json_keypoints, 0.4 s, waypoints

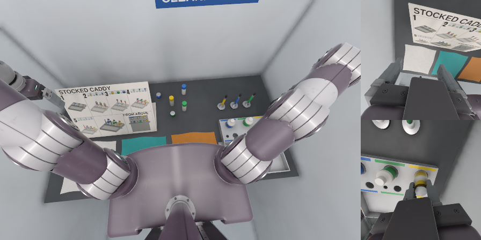R 305 -512 101, 0 0 -100, 34 -94 0, 30. L 336 463 341, 0 0 -100, 0 -100 0, 94. Base. Head -6 66. Camera 0 -5 855, 41 -4 -91, -10 -100 0
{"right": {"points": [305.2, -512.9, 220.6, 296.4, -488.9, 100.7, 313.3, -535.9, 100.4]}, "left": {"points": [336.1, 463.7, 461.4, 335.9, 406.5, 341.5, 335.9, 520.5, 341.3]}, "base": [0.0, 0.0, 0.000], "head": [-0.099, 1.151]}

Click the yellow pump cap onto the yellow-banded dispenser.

{"right": {"points": [306.2, -514.4, 220.6, 299.2, -495.7, 100.7, 312.2, -531.7, 100.4]}, "left": {"points": [336.7, 463.0, 461.8, 336.5, 405.9, 341.9, 336.5, 519.9, 341.7]}, "base": [1.0, 0.1, 0.000]}
